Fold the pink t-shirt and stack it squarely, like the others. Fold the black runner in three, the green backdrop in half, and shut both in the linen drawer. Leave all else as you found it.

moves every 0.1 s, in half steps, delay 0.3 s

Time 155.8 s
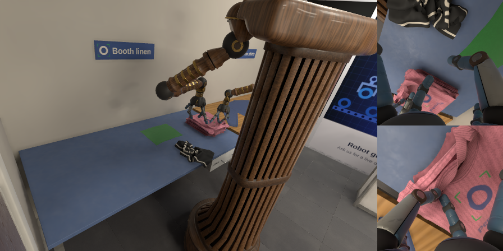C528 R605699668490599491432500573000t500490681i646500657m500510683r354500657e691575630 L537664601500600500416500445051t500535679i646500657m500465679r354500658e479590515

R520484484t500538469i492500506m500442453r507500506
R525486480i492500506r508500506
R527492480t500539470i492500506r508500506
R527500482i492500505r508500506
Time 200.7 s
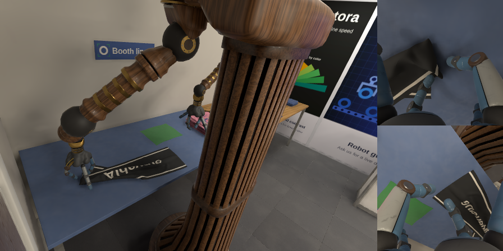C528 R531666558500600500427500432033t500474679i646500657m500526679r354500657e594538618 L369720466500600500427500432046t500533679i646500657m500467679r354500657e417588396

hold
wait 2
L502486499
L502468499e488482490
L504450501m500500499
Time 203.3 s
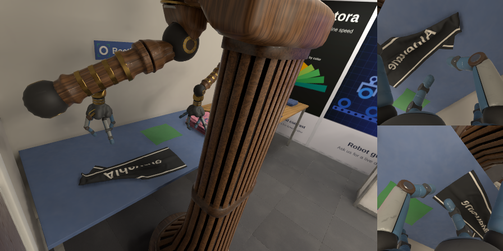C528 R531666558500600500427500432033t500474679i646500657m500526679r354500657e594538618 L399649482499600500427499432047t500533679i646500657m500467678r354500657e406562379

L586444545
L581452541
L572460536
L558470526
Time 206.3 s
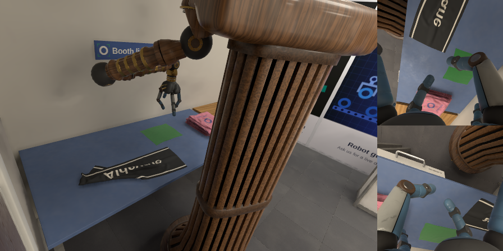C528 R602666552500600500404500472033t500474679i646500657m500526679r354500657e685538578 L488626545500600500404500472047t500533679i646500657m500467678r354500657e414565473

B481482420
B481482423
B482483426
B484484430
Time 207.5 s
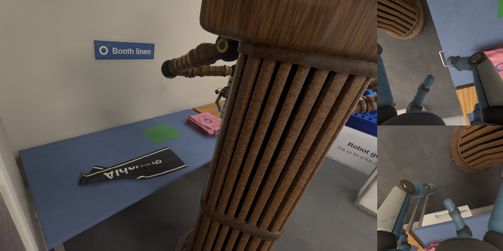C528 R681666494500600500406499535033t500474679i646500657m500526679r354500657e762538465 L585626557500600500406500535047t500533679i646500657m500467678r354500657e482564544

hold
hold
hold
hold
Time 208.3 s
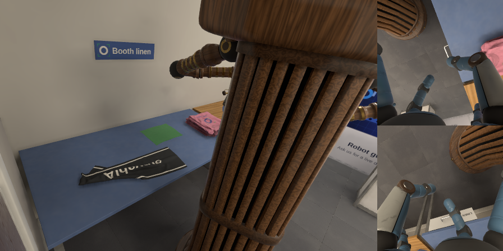C528 R686666485500600500409500541033t500474679i646500657m500526679r354500657e766538450 L595626555500600500409500542047t500533679i646500657m500467678r354500657e492565549

hold
hold
R497500499
R495502498499504503500
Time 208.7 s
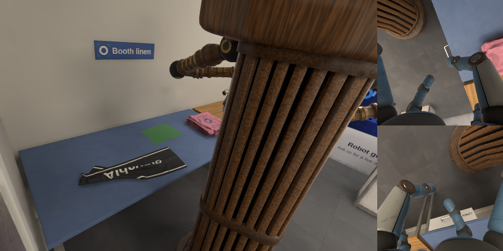C528 R686666485500600500409500541033t500474679i646500657m500526679r354500657e766538450 L596626554500600500409500542047t500533679i646500657m500467678r354500657e492565549

R491506499499508503500
R488508502498512505500
R482512504496516508500
R476516504494520508500
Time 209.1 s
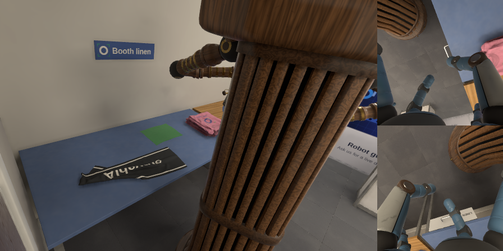C528 R685666485499600500410499544033t500474679i646500657m500526679r354500657e766539450 L596626554500600500409500542047t500533679i646500657m500467678r354500657e492565549

R470518506493524511500
R467518510492528513500
R464520513493532515500
R459520515491534516500e488542490
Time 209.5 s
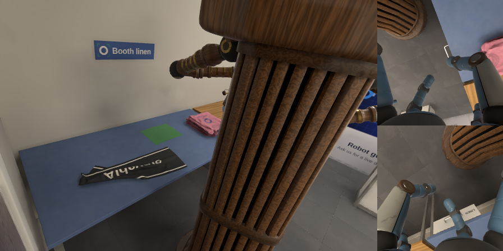C528 R680670487492600496418495557033t500474679i646500657m500526679r354500657e765546448 L596626554500600500409500542047t500533679i646500657m500467678r354500657e492565549

R452520519490538519500e485546493
R449518525488542519500
R446518528487544522500
R444516533485546524500
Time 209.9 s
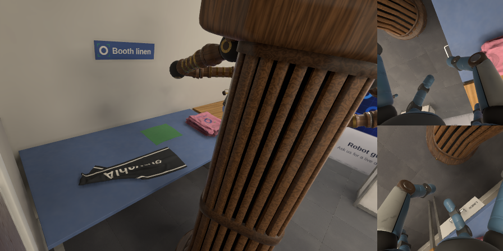C528 R671674491478597493437492577033t500474679i646500657m500526679r354500657e762555446 L596626554500600500409500542047t500533679i646500657m500467678r354500657e492564549

R443514535483550525500e472558482
R441508542482552526500e471558483
R441506549480554528500e467562480
R442504553479554531500e463564479
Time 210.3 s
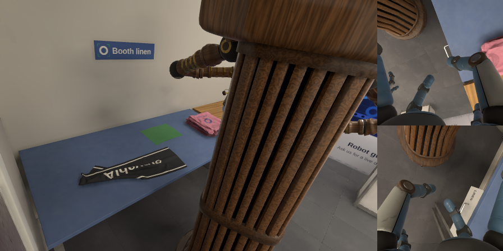C528 R658678498459591492470495595033t500474679i646500657m500526679r354500657e757568441 L596626554500600500409500542047t500533679i646500657m500467678r354500657e492564549

R446500558477556532500e458562479
R450496562475556532500e456562478
R454494567476556534500e452562479
R461494569474556535500e450560480
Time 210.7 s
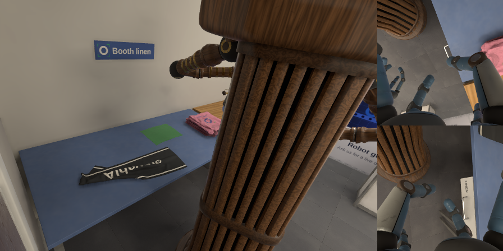C528 R646678509440580497505507600033t500474679i646500657m500526679r354500658e751578438 L596626554500600500409500542047t500533679i646500657m500467678r354500657e492565549

R468492571472556535500e448558480
R475492573473554537500e446556481
R483492572473552537500e445554482
R491494569473550537500e443550482
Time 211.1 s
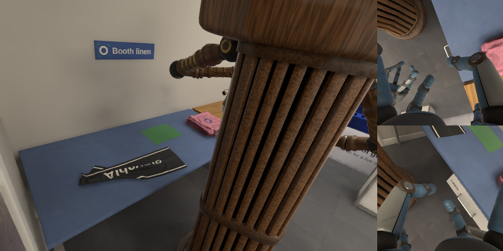C528 R636677525423563511541534585033t500474679i646500657m500526679r354500658e741591434 L596626554500600500409500542047t500533679i646500657m500467678r354500657e492564549

R496494567473550537500e443546484
R501496563475548537500e444542486
R506500557474544535500
R511502554476540534500
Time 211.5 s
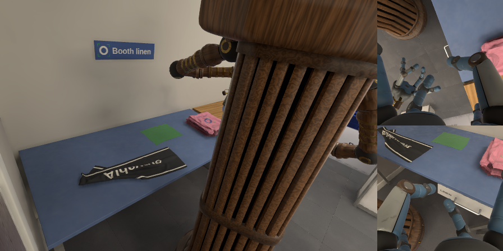C528 R633675542416545531554564555033t500474679i646500657m500526679r354500658e730603431 L595626554500600500409500542047t500533679i646500657m500467678r354500657e492565549

R513504548476538534500e446532492
R517506543478536533500e454526495
R517508536481532530500
R515510531483528525500
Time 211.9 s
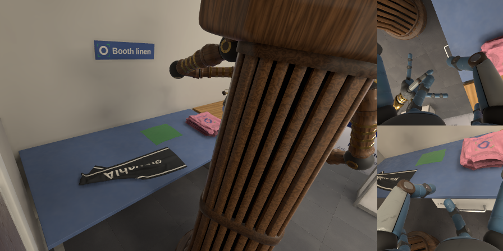C528 R634674555419530550546586523033t500474679i646500657m500526679r354500658e718611428 L595626554500600500409500542047t500533679i646500657m500467678r354500657e492565549

R515510524485524522500
R516508520487522522500
R512510515488518519500e475510501
R508508512490514514500
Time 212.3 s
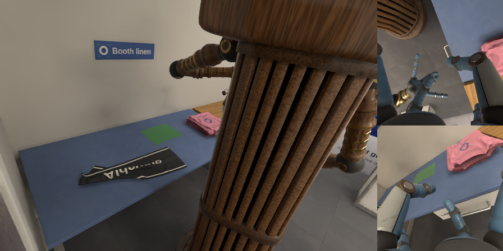C528 R638676564426522563528596500033t500474679i646500657m500526679r354500658e708616427 L595626554500600500409500542047t500533679i646500657m500467678r354500657e492565549

R509504507493512509500
R508502504496508506500
hold
hold
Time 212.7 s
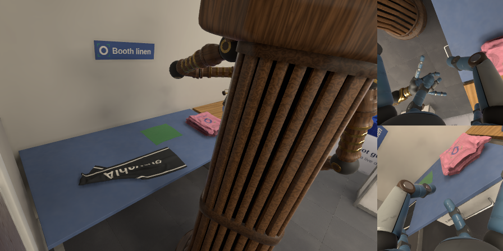C528 R641678568431518570514598489033t500474679i646500657m500526679r354500658e703618426 L595626554500600500409500542047t500533679i646500657m500467678r354500657e492565549

hold
hold
hold
R503498497
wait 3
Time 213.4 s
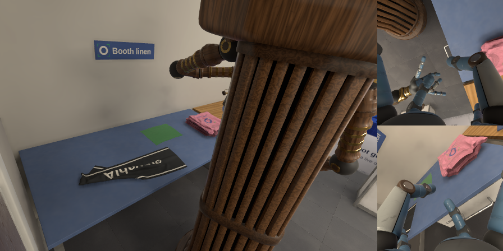C528 R642679569433518572512598487033t500474679i646500657m500526679r354500658e702619426 L595626554500600500409500542047t500533679i646500657m500467678r354500657e492565549

R501500497 L501500496
R501506497e497508503 L501506497e503508501
R501514496e499518503 L501514497e503518501
R499524496e501528504 L501524497e503526503
R501532497e501534504 L501532497e503534503
R501540497e498540505 L501540497e503540501
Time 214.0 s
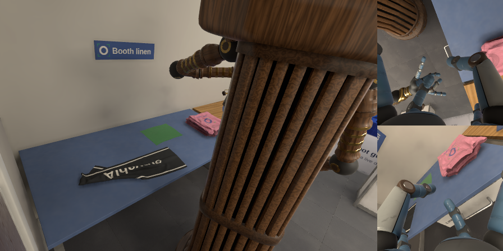C528 R642679569433518572512598487033t500474679i646500657m500526679r354500658e701619426 L595626554500600500409500542047t500533679i646500657m500467678r354500657e492565549

R501546497e492544507 L501548496e502544499
R499548498e492544507 L499548496e502544499
R499544496e496542506 L499544498e502544499
R501540496e497540503 L501540497e503540501
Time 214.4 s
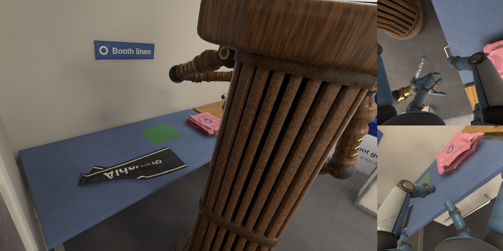C528 R642688569433518572512598487033t500474679i646500657m500526679r354500658e701629426 L596635554500600500409500542047t500533679i646500657m500467678r354500657e492575549

R501536497e501538502 L501536496e503538503
R501536497e501540504 L501536496e503540501
R501538497e499540504 L501540497e503542501
R501538497e499540504 L501540497e503540501
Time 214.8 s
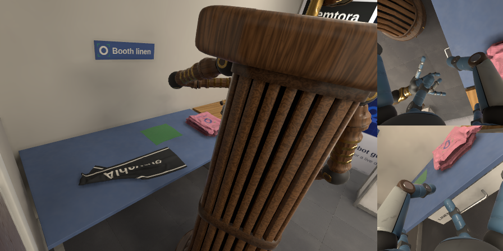C528 R642698569433518572512598487033t500474679i646500657m500526679r354500658e700638426 L595645554500600500409500542047t500533679i646500657m500467678r354500657e492584549

R499536498e501540504 L501536497e503538503
R499538498e499540504 L501538497e503540501
R501538497e499540504 L499538498e503540501
R501536497e501540502 L499536496e501538502
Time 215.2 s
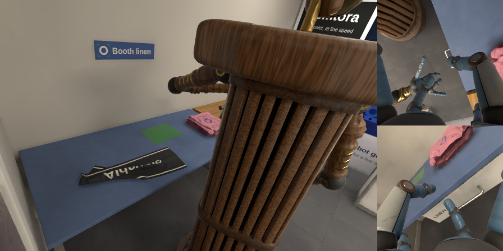C528 R642706569433518572512598487033t500474679i646500657m500526679r354500658e700645426 L595653554500600500409500542047t500533679i646500657m500467678r354500657e492591549

R501538497e501542502 L501538496e503540501
R501542496e499542504 L501542497e503542501
R501538496e501540504 L501538497e503540503
R501536497e499540504 L501536497e503540501
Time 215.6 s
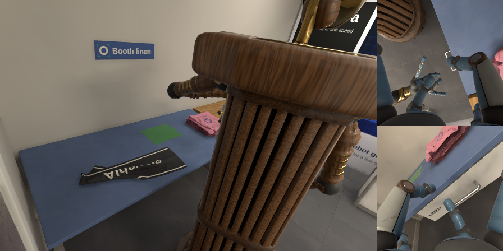C528 R642716569433518572512598487033t500474679i646500657m500526679r354500658e700656426 L595663554500600500409500542047t500533679i646500657m500467678r354500657e492602549

R501538497e498540505 L501538497e503540501
R499538498e498540505 L501540497e503540501
R499536498e499540504 L499538498e503538501
R499538498e501540504 L499536498e503540501
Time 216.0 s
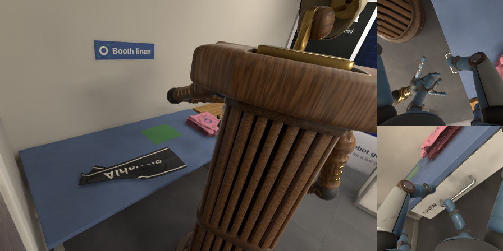C528 R642725569433518572512598487033t500474679i646500657m500526679r354500658e700665426 L595672554500600500409500542047t500533679i646500657m500467678r354500657e492611549

R501540497e501542504 L501538497e503540501
R501540497e499542503 L501540497e503542501
R501538497e499542503 L501540497e503542501
R501534497e503540501 L501534497e503540503
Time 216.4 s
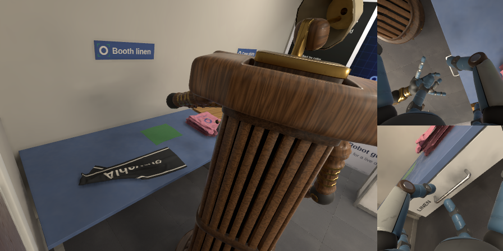C528 R642734569433518572512598487033t500474679i646500657m500526679r354500658e700674426 L595680554500600500409500542047t500533679i646500657m500467678r354500657e492619549

R501526497e511538500 L501526497e502536506
R499518498e509526501 L499518498e501524504
Re501512504 L501508497
hold
